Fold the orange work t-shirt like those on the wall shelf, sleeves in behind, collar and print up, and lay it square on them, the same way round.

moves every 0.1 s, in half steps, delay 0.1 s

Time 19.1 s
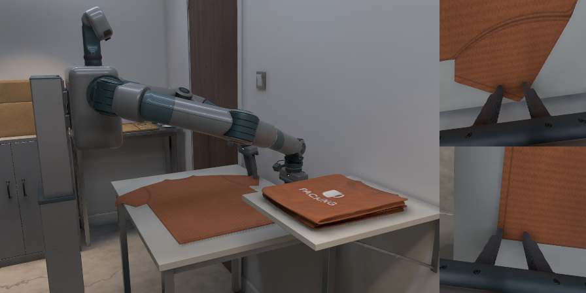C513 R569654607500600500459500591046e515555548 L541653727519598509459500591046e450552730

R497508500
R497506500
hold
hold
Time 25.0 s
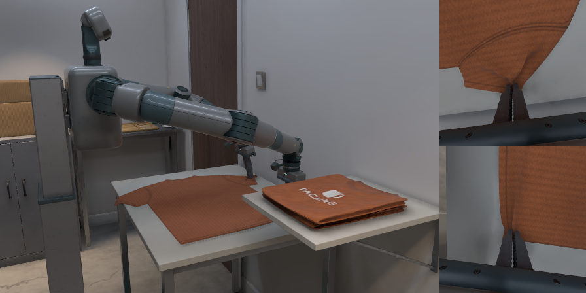C513 R568654611500600500459500591004e515556551 L538653725520598509459500591004e448550733

R494494500502500499500 L494480500
R493488498 L494468500
R493482498 L493454498
R492476497502500496500 L486444496
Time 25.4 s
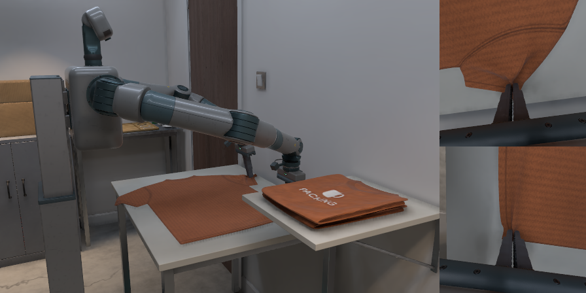C513 R568653611501600500459500591004e515555550 L537651725519598509459500591004e448548734

R490472498 L481438493
R488468495502500496500 L475434490
R485468495503500495500 L470434487
R482468492503500495500 L464432486
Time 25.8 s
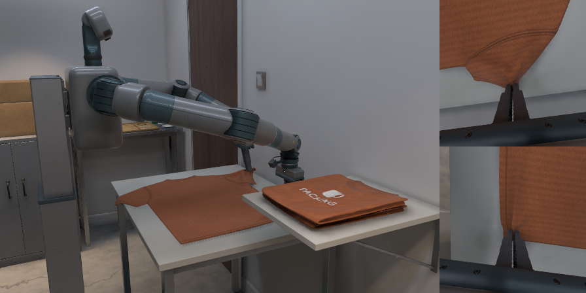C513 R567650610503600501459500591004e515553546 L535642724520598509459500591004e446542738

R479470491503500495500 L459434483
R478470490503500495500 L455436481500500500500
R475470490503500495500 L452438478
R474472488503500492500 L445442476
